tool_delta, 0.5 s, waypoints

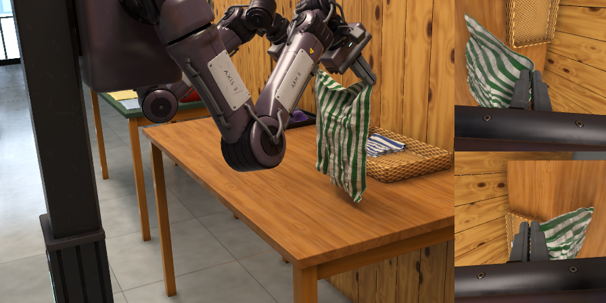R 305 236 1223, 60 76 25, -66 65 -39, 2. L 209 238 1433, 63 74 26, 68 -68 28, 3. Base. Camera 588, -2 30 95, 100 6 0

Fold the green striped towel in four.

R498470470514501511501 L509537476490500500501 B500500500
